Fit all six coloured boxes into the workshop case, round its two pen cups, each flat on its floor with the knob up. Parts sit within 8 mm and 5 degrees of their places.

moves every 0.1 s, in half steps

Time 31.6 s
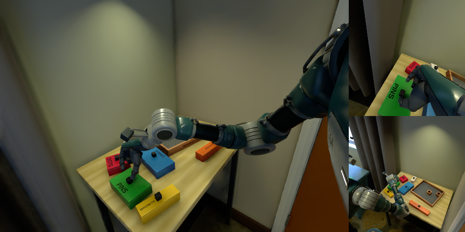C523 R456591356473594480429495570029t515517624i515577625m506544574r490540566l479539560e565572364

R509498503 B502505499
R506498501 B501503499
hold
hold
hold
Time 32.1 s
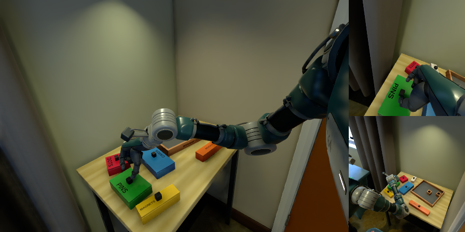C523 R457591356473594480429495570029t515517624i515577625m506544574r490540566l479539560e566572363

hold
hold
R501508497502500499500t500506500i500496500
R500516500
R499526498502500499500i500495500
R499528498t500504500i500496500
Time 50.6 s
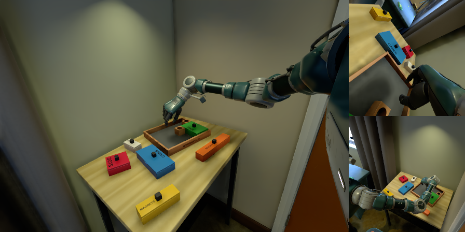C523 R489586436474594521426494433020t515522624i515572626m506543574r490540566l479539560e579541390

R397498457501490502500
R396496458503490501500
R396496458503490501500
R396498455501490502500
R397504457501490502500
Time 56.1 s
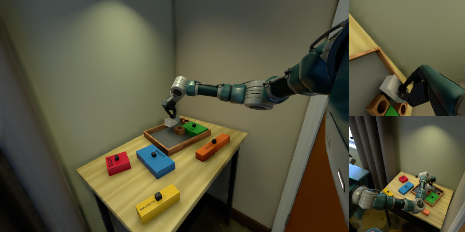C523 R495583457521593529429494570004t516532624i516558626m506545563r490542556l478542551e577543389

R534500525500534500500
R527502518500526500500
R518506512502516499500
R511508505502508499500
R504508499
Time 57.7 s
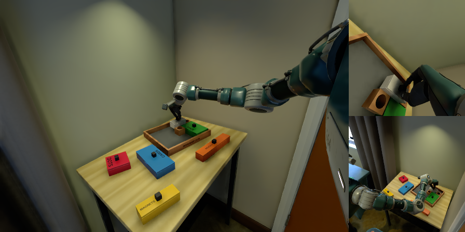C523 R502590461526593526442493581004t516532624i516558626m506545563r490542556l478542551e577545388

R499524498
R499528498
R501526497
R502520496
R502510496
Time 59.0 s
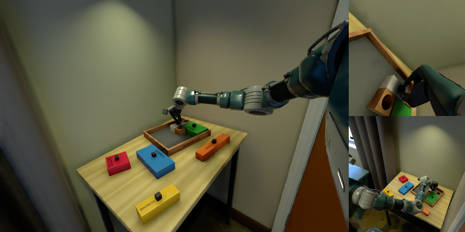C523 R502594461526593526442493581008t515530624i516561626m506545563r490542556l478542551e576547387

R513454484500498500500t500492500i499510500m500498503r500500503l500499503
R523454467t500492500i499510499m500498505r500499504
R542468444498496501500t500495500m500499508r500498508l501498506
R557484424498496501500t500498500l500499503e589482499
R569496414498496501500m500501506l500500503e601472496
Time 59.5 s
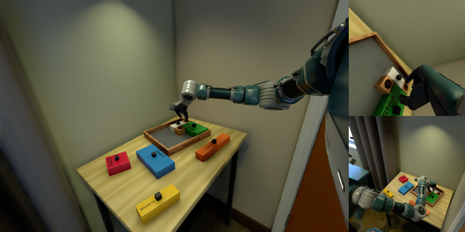C523 R511586449524593527439493579020t515522624i515571625m506543571r490540564l478540556e590543388

R572498407498496501500m500500502r500500502l500500502
R574500406498494501500m500500502r500500502
R572502404497494499500m500500501
R574502406497496499500l501500501
R574504406497496499500
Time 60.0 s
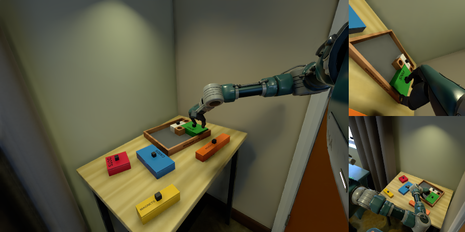C523 R529586426522593528436493576020t515522624i515571625m507543574r490540566l479540558e614530385

R571514410497496499500
R565524414496496501500l500499501
R550530432
R534524455497498499500
R516514477
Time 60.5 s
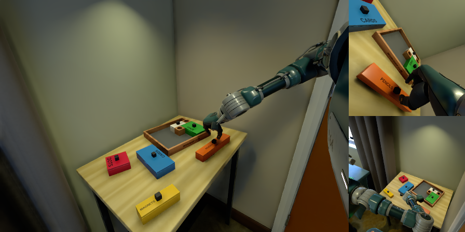C523 R542592410521594527433494574020t515522624i515571625m507543574r490540566l479539559e623513385

R506504491
R501500497500500500500
hold
R501500497t500502500i500499500
R499508498t500505500i500497500
R500518500
R500524500t500504500i500497500
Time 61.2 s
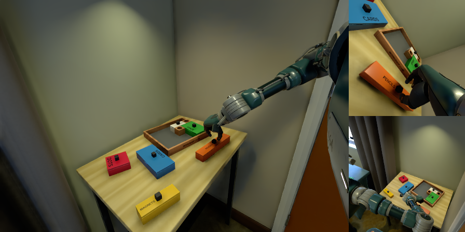C523 R542594410521594527433494574016t515526624i515569625m507543574r490540566l479539559e623514384

R502522499t500504500i500497500
R499514498i500497500
R499508498t500504500i500497500
Rt500503500i500497500
Rt500503500i500497500
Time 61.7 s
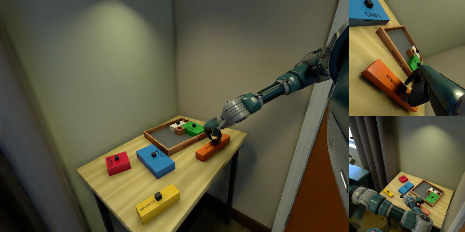C523 R542598410521594527433494574009t516531624i516565625m507543574r490540566l479539559e623517384

Rt500504500i500496500
hold
Rt499504500i500496500
Rt500501500i500499500
Rt500503499i500497499l501499499
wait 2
Rl501498499
hold
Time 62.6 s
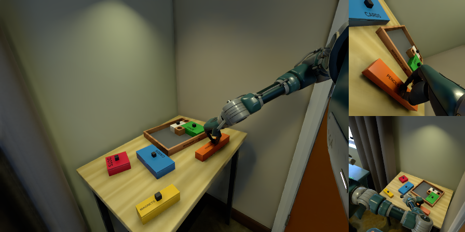C523 R542598410521594527433494574004t515534624i515562625m507544574r490540566l480537558e623517384

hold
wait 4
R496484501
R488466508
R472442526
R456428545500502500500
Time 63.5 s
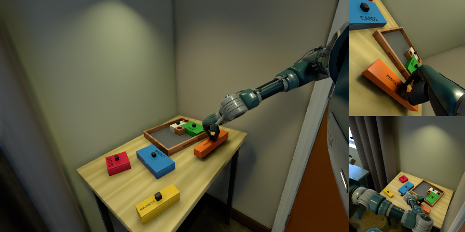C523 R539592412521594527433494574004t515534624i515562625m507544574r490540566l480536558e623516384

R442426560500504500500
R434434567500504500500
R426452573501504502500e442576511
R422470578503504501500
R421486579502504499500
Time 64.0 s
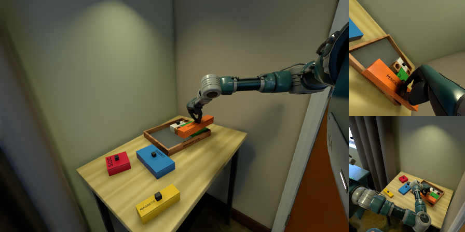C523 R523578430522594525436494577004t515534624i515562625m507544574r490540566l480536558e610532387

R422494578502504499500
R423496579501504502500
R423496579501504502500
R422496580503504501500
R423498579503504501500
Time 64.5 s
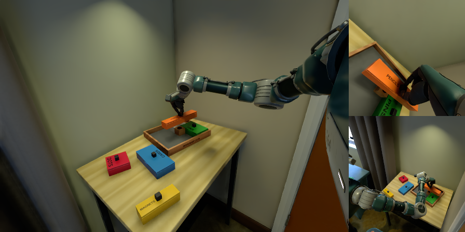C523 R503578451523594523439496579004t515534624i515562625m507544574r490540566l480536558e583543389

R430500575503504501500
R439504566504504502500
R457516547504504502500
R475528527
R492532510
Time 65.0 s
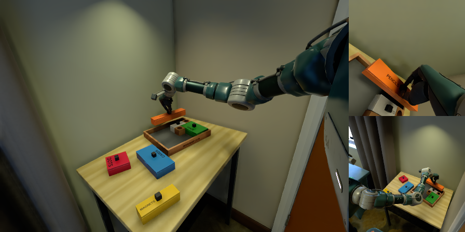C523 R489581465524594523441495581004t515534624i515562625m507544574r490540566l480536558e562541389

R501526502
R503514498
hold
hold
R504504495
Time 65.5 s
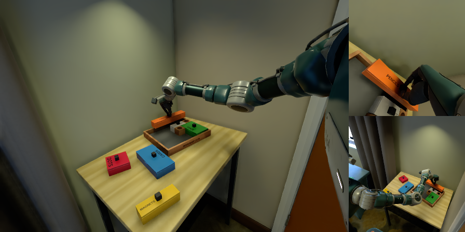C523 R489585466524594523442494581004t515534624i515562625m507544574r490540566l480536558e561542388

R505510494499502503500
R505514494
R502512496
R501510494
R503508493
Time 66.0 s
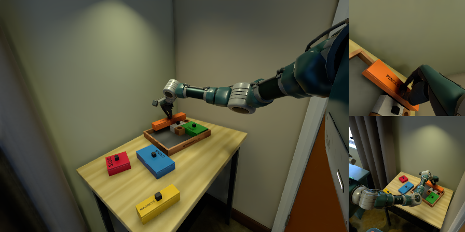C523 R490588466523595523442494582004t515534624i515562625m507544574r490540566l480536558e562544387

R504510492e501498502
R505514497
R503522501
R501530502
R501528502
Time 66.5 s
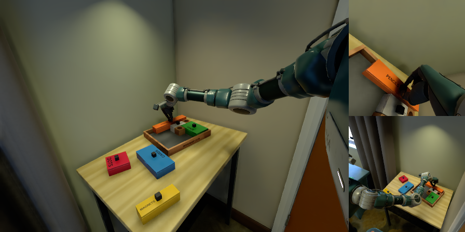C523 R490594466523595523442494582004t515534624i515562625m507544574r490540566l480536558e562545387

R504518502
R503508501
hold
hold
Rt500502500i500498500l501499501
R501496497t500501500i500499500l500500501
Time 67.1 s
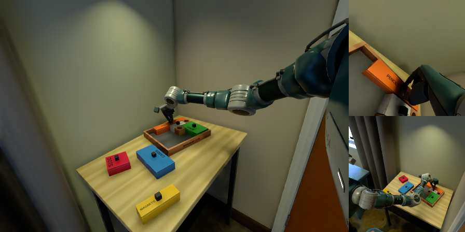C523 R491596466523595523442494581004t515534624i515562625m507544574r490540566l480536558e561545386

Rt500499500i500501500l500500499
R502494496t500498500l500501499
R502484496t500498500i500502500
R499470496500498500500t500497500i500503500
R494454487500494500500t500493500i500506500
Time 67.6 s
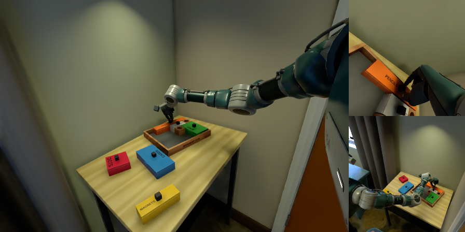C523 R491594466523595523442494581008t515532624i515564625m507544574r490540566l480537558e562545387

R489450476500490500500t500491500i499507500l500501501
R476464458500482500500l500502501
R464482440500472500500i500503500
R455494427502466499500
R452496424502464499500l500501501
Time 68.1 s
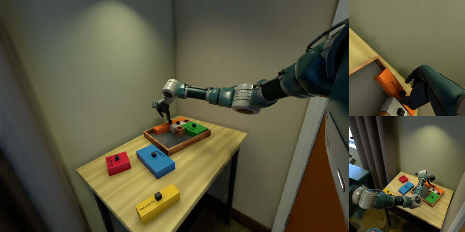C523 R483586456518594527428494569020t515523624i515571625m507544574r490540566l479538559e566545387

R450498420500462500500
R450498420500462500500
R450500420500462500500e499502498
R451500422500462500500
R451498422500462500500
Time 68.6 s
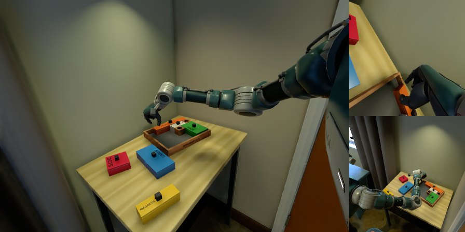C523 R470586437509594533409494542020t515523624i515571625m507544574r490540566l479539560e566547386

R450498420500460500500
R448498421500460500500
R449498423500462500500
R451498422500462500500
R451498422500462500500
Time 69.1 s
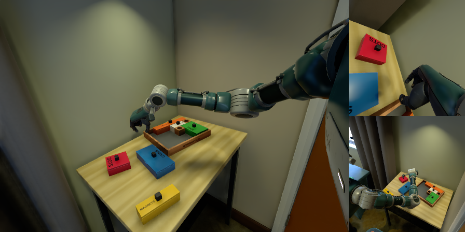C523 R456586418498594534401494508020t515523624i515571625m507544574r490540566l479539560e562548385

R451498422500462500500
R451498425502462499500
R451502425503462501500
R451506425501462502500
R455516427500464500500
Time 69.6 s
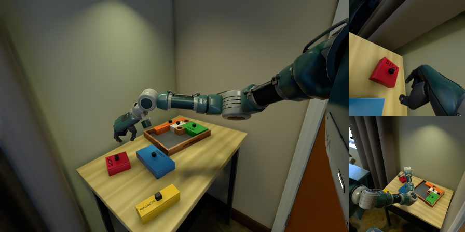C523 R442587399486594533403495475020t515523624i515571625m507544574r490540566l479539560e553548382

R456526433500468500500
R467528448500474500500
R478522464500482500500
R490512482
hold
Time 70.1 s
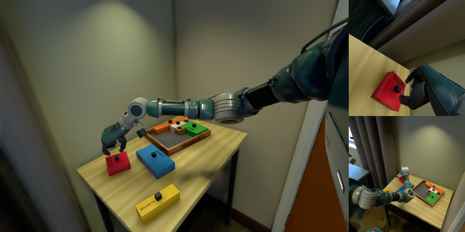C523 R434593387481594529410495456020t515523624i515572625m507544574r490540566l479539560e545550378

hold
hold
hold
R501508497t500503500i499497500
R501518497t500506500i499495500
R502524496i500495500
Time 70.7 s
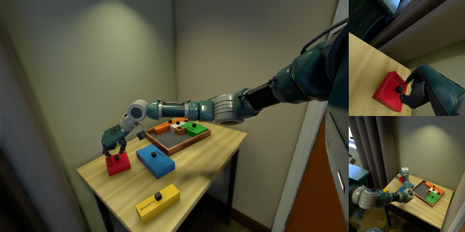C523 R434596387481594529410495456015t515526624i515568626m507543574r490540566l479539560e545551377

R502522499t500505500i500494500
R501514497t500504500i500494500
R501506497t500504500i500494500
Rt500504500i501494500
R501500497t500505500i501494500
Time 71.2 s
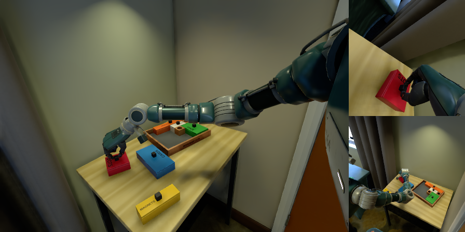C523 R434598387481594529410495456005t515532625i515561626m507543574r490540566l479539560e545552376

R501500497t500501500i500498500
Rt501505498i501495498r500500499l500500499
Rt501509497i501491497m500500497r500500497l500500498
R501498497t501512496i502488496l500500497
R501484497m500500497r500500497l501500497
R504468499t501512497m500500497r500500497
R516446513500498500500m500500497r500500497l501501498
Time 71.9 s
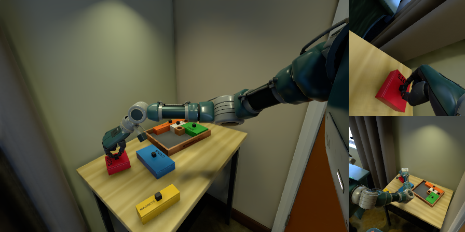C523 R434596388481594529410495456003t515533624i516559626m507544570r490540562l479539556e546551377

R531434527500496500500m500500497r500500497l500500498
R548436549500496500500
R561452565500494500500m500500497r500500497l500500498e550470538
R570474573500494500500
R572488577500494500500
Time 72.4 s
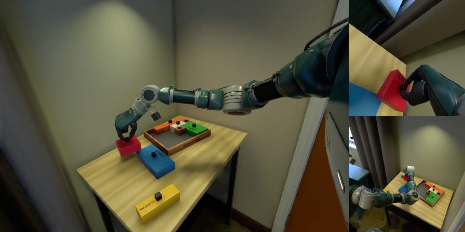C523 R447583401479594529412495453003t515533624i516559626m507544566r491540558l479540553e557544386

R574498575500492500500m500500497r499501499l500501498
R575500577500492500500
R575500577500494500500
R575500577500494500500m500501499r500501499l500501499
R575498577500492500500
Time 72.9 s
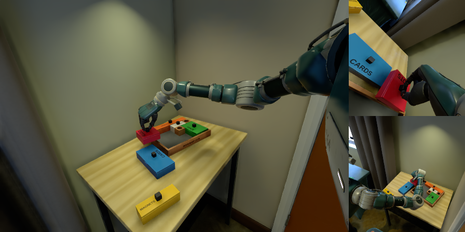C523 R466583421477594527415494447004t515533624i516559626m507544563r490541557l478541551e570542389

R575498577500492500500
R572498577502494499500r500502499
R568498570502494499500
R556500556
R539506539500496500500
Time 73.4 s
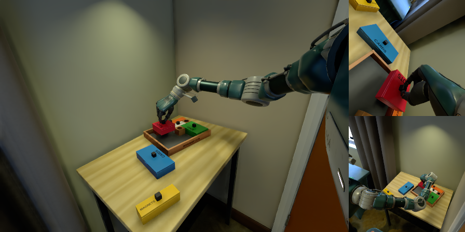C523 R484583439476594526418495443004t515533624i516559626m507545563r490543556l478541551e576539391

R521508520
R508510504
hold
hold
R501498497
